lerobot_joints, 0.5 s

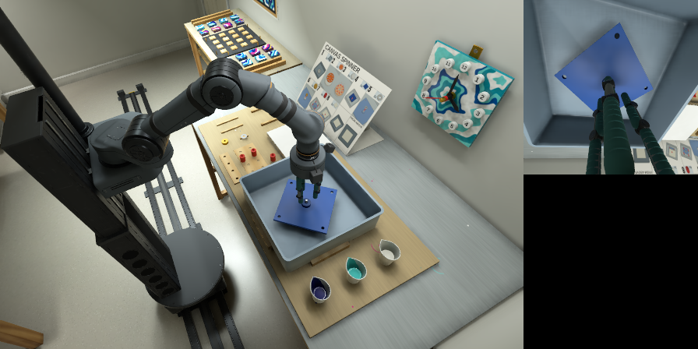R joints 53 -25 50 84 -14 53 86, 543 -329 930, 1 0 -100, -79 61 -1, 44. Torso joints 828. Base. Camera 228 -807 1737, 21 60 -77, 90 -43 -9
{"j1.pos": 52.8, "j2.pos": -25.1, "j3.pos": 50.3, "j4.pos": 83.7, "j5.pos": -13.9, "j6.pos": 53.0, "j7.pos": 85.7, "grip.pos": 34, "t1.pos": 828.2, "forward.pos": 0.0, "left.pos": 0.0, "turn_left.pos": 0.0}

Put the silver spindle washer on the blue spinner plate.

{"j1.pos": 53.3, "j2.pos": -37.8, "j3.pos": 37.9, "j4.pos": 96.4, "j5.pos": -14.0, "j6.pos": 53.1, "j7.pos": 81.4, "grip.pos": 31, "t1.pos": 829.5, "forward.pos": 0.0, "left.pos": -0.1, "turn_left.pos": 0.0}
